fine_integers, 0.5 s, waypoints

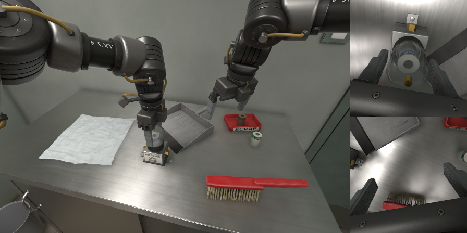R 577 -208 196, 19 6 -98, 30 -95 0, 110. L 574 26 109, 0 0 -100, 92 -38 0, 66. Camera 137 -7 509, 80 -7 -59, -9 -100 0
57725,-20781,19622,-30624,-4748,-3022,10992,57415,2596,10865,26137,17427,-82,6570

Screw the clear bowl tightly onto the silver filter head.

57730,-20778,19590,-30623,-4747,-3022,10992,57367,2557,10844,13197,28481,-67,6569
